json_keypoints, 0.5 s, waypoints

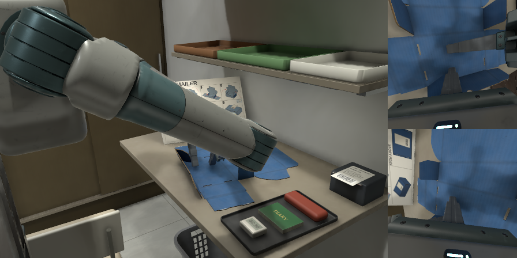R 611 193 23, 12 56 -82, -17 -80 -58, 0. L 545 216 25, -1 -31 -95, -19 -93 31, 0. Base. Camera 41 -754 581, 43 83 -35, 88 -48 -5
{"right": {"points": [596.2, 124.9, 121.4, 612.2, 200.5, 29.0, 608.8, 184.5, 17.5]}, "left": {"points": [546.6, 253.4, 139.5, 542.9, 206.7, 28.6, 546.8, 225.3, 22.4]}, "base": [0.0, 0.0, 0.000]}

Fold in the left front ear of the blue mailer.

{"right": {"points": [595.4, 122.7, 128.9, 611.7, 196.9, 35.4, 608.4, 180.7, 24.2]}, "left": {"points": [545.5, 253.1, 140.1, 544.0, 204.6, 29.8, 547.9, 223.4, 23.4]}}
